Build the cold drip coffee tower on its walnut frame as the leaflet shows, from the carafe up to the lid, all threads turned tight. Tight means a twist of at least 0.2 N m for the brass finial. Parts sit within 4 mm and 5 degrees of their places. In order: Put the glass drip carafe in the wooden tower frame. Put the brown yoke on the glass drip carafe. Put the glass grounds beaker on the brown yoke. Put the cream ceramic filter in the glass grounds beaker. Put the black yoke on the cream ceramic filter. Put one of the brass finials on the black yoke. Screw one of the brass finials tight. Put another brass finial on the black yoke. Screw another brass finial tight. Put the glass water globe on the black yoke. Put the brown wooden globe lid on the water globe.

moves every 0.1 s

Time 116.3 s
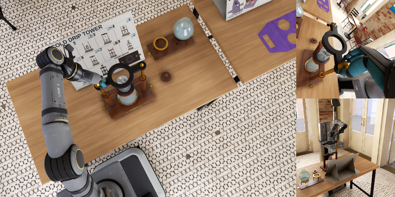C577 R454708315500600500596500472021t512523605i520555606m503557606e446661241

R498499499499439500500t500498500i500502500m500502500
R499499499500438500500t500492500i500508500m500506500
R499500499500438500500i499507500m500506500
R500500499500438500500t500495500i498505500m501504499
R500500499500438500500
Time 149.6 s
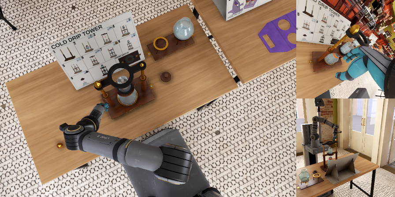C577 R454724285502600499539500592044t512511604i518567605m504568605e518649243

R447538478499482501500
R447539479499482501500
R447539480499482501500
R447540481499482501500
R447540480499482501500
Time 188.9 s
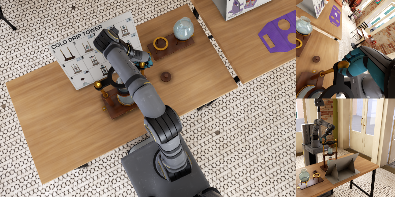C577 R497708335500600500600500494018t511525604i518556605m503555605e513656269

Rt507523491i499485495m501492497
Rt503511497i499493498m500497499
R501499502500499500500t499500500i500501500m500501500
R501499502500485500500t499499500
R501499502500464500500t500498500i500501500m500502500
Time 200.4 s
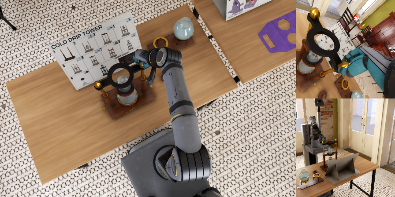C577 R497708334500600499432501574017t513526604i519555605m504556605e530648243

R499499502501558500500
R499499502501556500500
R499500502501557500500
R500500502500558500500
R500500503500561500500
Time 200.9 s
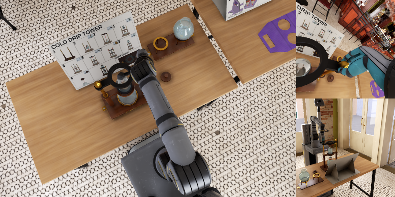C577 R497708335499600499511501599017t513526604i518555605m504556605e529648237

R500500503500563500500
R501499503501564499500
R501499503501564499500
R501500503500564500500
R501500502500564500500
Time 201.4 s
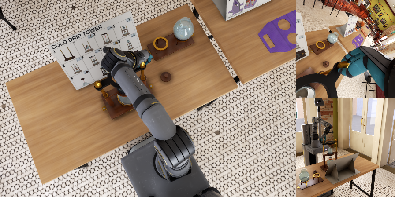C577 R497708335499600500587500548017t512525604i518554605m504556605e520650253

R502500502500564500500
R502500501500552500500
R501500501499532500500
R501499500499513500500t505525490
hold
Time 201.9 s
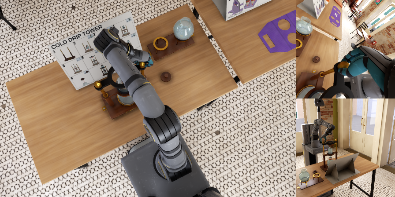C577 R497708336500600500600500494017t512525604i518554605m504556605e513656268

hold
Rt504522491i499487495m500492497
Rt502512497i499493498m500496499
Rt499500500i500499500m501500500
R500500501500489500500t500499500i500501500m500501500
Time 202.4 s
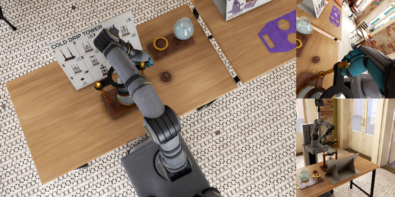C577 R497708336500600500600500494020t513523605i518555605m504557605e512656268

R500500501500469500500t500499500i500501500m500502500
R499500500500449500500t500499500i500502500m500502500
R500499499500439500500t500498500i500503500m500503500
R500499498500436500500t499492500i500507500m500506500
R500499498500436500500t499492500
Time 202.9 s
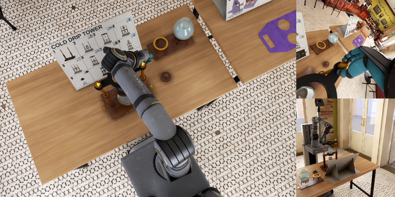C577 R497708335500600500576500565030t513518605i519560605m504562605e520650253

R500500499500436500500t500494500i499504500m500503500
R501500499500436500500t500498500
R501500499501438501500
R501499500501441501500t500501500
R502499501501443501500
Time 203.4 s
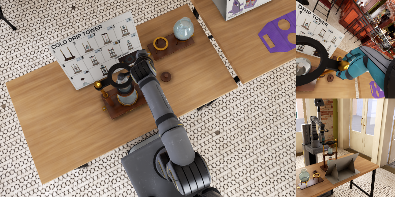C577 R497709334501600499493501600035t513515605i518563605m504564605e528648237

R502499501500444501500
R502499501500444501500
R501499501500442501500
R501499502500439501500
R500499503500437501500
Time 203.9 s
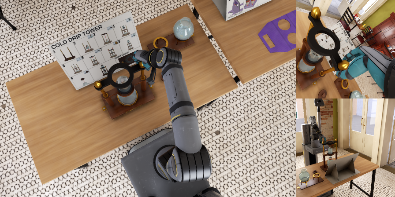C577 R498709334501600499419502559035t513515605i518563605m504564605e530648243

R500499503500436502500
R500499502500435502500
R501500502500435501500
R501500501499435501500
R500501501499438500500e479527552
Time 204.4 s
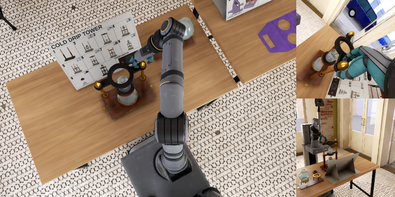C577 R498708335500600501405501468035t513515605i518563605m504563605e519654266

R500501501498455500500
R500500501499476500500
R500500500
hold
hold
hold
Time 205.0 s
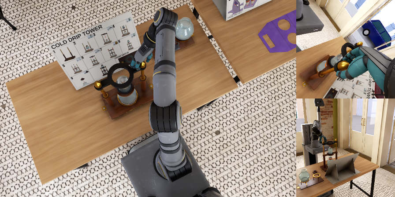C577 R498708335500600500419500441035t513515605i518563605m504563605e515659275

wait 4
Rt500505500i500495500m500495500
hold
Rt500505500i500495500m500495500
Rt500505500i500495500m500495500
Rt500505500i501500500m500495500
